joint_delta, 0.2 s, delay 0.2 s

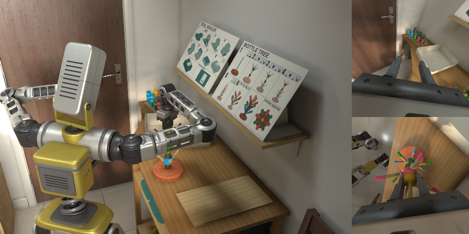R joints 99 60 -83 110 -81 102 -16, 405 -263 253, 0 0 -100, 92 -39 0, 31. L joints 100 52 -74 136 -130 86 75, 462 142 377, 88 -12 -46, -13 -99 0, 46. Torso joints 396. Base. Camera -888 -609 1047, 86 20 -47, 24 -97 1

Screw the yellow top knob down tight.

R523499473500506492983490 L501500501500502500499500 B500500500
